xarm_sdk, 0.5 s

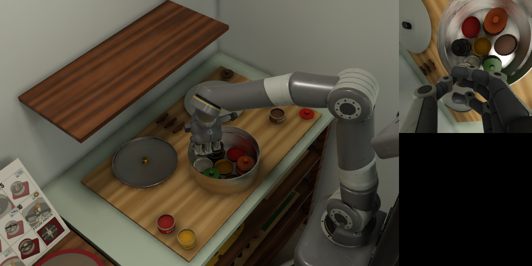R 566 -27 157, 23 -22 -95, -68 67 -31, 9, tips 0 -30 180, 30 -17 152, 0 2 169, -30 -16 152. Base. Camera 4 872 1321, 37 -58 -73, -86 -50 -4
arm.set_servo_cartesian([565.8, -27.0, 156.7, -161.7, 0.2, -134.5])
arm.set_gripper_position(51)
arm.move_thumb(0.0, -30.5, 179.7)
arm.move_index(30.3, -16.5, 151.5)
arm.move_middle(0.0, 1.9, 168.8)
arm.move_ring(-30.3, -16.4, 151.7)
base.move(0.0, 0.0, 0.0)

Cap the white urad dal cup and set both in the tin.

arm.set_servo_cartesian([565.6, -27.3, 88.3, -161.7, 0.3, -134.5])
arm.set_gripper_position(0)
arm.move_thumb(0.0, -18.5, 176.7)
arm.move_index(30.3, -16.1, 151.8)
arm.move_middle(0.0, -11.1, 161.0)
arm.move_ring(-30.3, -16.5, 151.7)
base.move(-0.1, 0.0, 0.0)
